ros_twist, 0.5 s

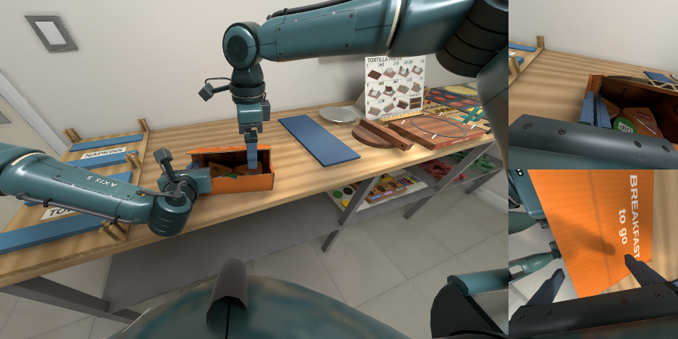R 462 -35 169, 0 -2 -100, 100 0 0, 110. L 497 120 97, 96 0 -28, 0 -100 2, 2. Base. Camera 112 -9 416, 74 -8 -67, -11 -99 0

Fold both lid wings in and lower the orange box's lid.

right_twist: {linear: {x: -0.002, y: 0.076, z: -0.033}, angular: {x: -0.01, y: 0.01, z: 0.02}}
right_gripper: {position: 0.110}
left_twist: {linear: {x: 0.000, y: 0.000, z: 0.000}, angular: {x: 0.00, y: 0.00, z: 0.00}}
left_gripper: {position: 0.004}
cmd_vel: {linear: {x: 0.000, y: 0.000}, angular: {z: 0.000}}
